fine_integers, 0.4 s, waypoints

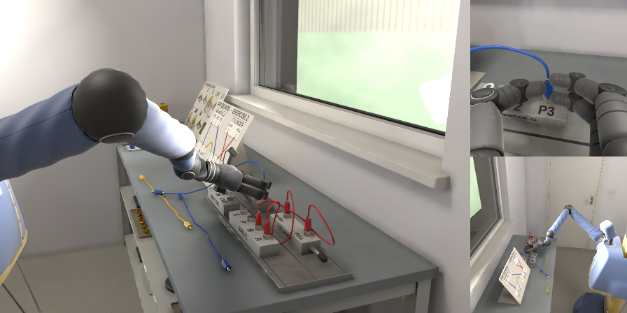R 896 -29 87, 88 27 -39, 27 -96 -5, 4, tips 0 -15 160, 15 10 162, -15 13 161. Base. Camera 573 -1284 538, 18 95 -27, 98 -19 -1
89572,-2896,8667,-24477,-2932,-16163,424,0,-1517,15989,1517,975,16161,-1517,1339,16098,0,0,0

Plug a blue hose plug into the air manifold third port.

89545,-2951,7755,-24502,-2948,-16138,0,0,531,14546,1517,-671,15017,-1517,-622,15059,-1,1,2
